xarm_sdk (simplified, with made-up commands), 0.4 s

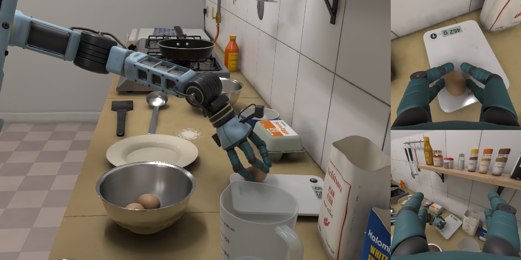R 516 -161 513, 83 55 -11, 56 -83 5, 112, tips 19 -66 131, 19 66 131, -19 66 131, -19 -66 131. L 702 84 56, 58 -28 -77, -44 -90 0, 11, tips 19 16 128, 19 -11 127, -19 -27 131, -19 26 131. Camera 470 -723 474, 10 92 -37, 100 -9 3
right.set_servo_cartesian([515.8, -161.2, 512.5, 157.3, -83.0, 56.6])
right.set_gripper_position(850)
right.move_thumb(18.6, -65.8, 131.2)
right.move_index(18.6, 65.7, 131.2)
right.move_middle(-18.6, 65.7, 131.2)
right.move_ring(-18.6, -65.7, 131.2)
left.set_servo_cartesian([702.4, 83.8, 55.9, 179.9, -40.1, -25.9])
left.set_gripper_position(81)
left.move_thumb(18.6, 15.7, 128.3)
left.move_index(18.6, -11.2, 127.4)
left.move_middle(-18.6, -26.7, 131.0)
left.move_ring(-18.6, 26.0, 130.8)

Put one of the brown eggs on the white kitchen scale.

right.set_servo_cartesian([516.0, -161.1, 512.5, 156.9, -83.0, 57.1])
left.set_servo_cartesian([702.5, 84.0, 57.1, 179.9, -40.0, -25.8])
left.set_gripper_position(296)
left.move_thumb(18.6, 30.9, 130.5)
left.move_index(18.6, -30.4, 130.5)
left.move_middle(-18.6, -30.8, 131.0)
left.move_ring(-18.6, 30.0, 130.9)
